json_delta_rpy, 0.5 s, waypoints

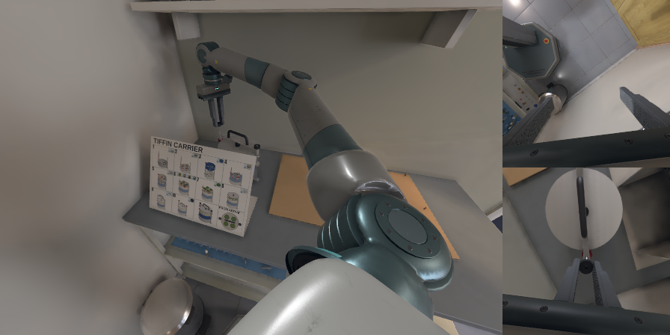R 716 -446 1109, 0 0 -100, 1 100 0, 25. L 199 554 1193, 0 0 -100, 0 100 0, 128. Base. Head -45 41. Camera 113 -58 1460, 53 -53 -66, -70 -71 0

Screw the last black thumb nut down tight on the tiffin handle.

{"right": {"position": {"x": -0.4, "y": 0.7, "z": -38.6}, "grip": 0.13}, "left": {"position": {"x": 0.0, "y": -0.3, "z": 0.1}, "rotation": {"roll": 0.1, "pitch": 0.0, "yaw": 0.0}}, "base": {"forward": 0.1, "left": 0.2, "turn_left": 0.0}}
